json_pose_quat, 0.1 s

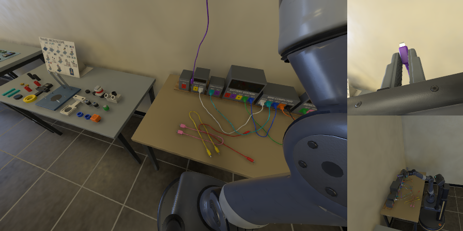R 527 251 693, 88 47 -3, 47 -89 0, 13. Base. Camera 12 177 593, 58 19 -79, 31 -95 0
{"arm": {"position": [0.527, 0.251, 0.693], "rotation": [0.167, -0.695, -0.172, -0.678], "gripper": 0.013}, "base": [0.000, 0.000, 0.000]}

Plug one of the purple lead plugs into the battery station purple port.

{"arm": {"position": [0.527, 0.251, 0.694], "gripper": 0.000}}
